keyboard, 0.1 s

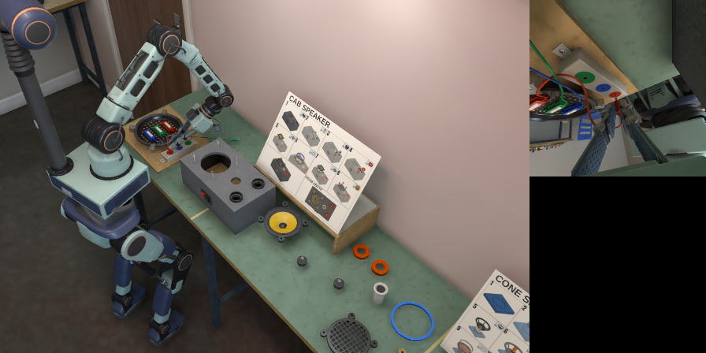R -347 1453 1557, -72 65 -26, 34 0 -94, 11. Base. Camera 1532, 1 72 69, 100 -1 0

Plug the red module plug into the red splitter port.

> f3 x11
